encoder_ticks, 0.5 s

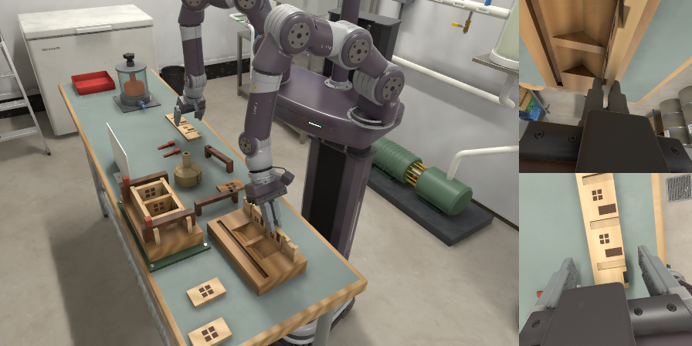R joints 58 27 54 102 43 -27 2, 176 -503 67, -11 -42 -90, -97 23 1, 86. L joints -23 49 12 111 -64 29 -17, 404 148 91, 9 43 -90, -98 21 0, 11. Torso joints 832. Base. Camera 982 615 782, -60 -55 -58, -69 72 3
2704,2350,2657,3207,2543,1738,2072,86,1789,2609,2181,3309,1315,2374,1859,11,832,0,0,2048

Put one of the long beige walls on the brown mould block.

2716,2384,2656,3175,2539,1739,2070,86,1789,2612,2179,3307,1321,2375,1853,26,832,0,0,2048
